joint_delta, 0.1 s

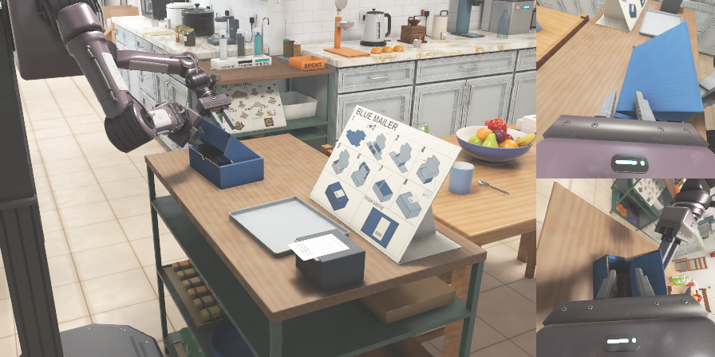R joints 16 32 -63 103 -5 -27 -28, 447 65 979, 54 62 -57, 69 6 72, 34. L joints 33 29 -32 63 -65 1 12, 571 106 985, 20 -76 -62, -97 -26 0, 34. Torso joints 922. Base. Camera -98 -1612 1545, 40 84 -38, 90 -43 -1

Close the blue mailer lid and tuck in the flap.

R498498498494503504498501 L498499498498501499498501 B500500500
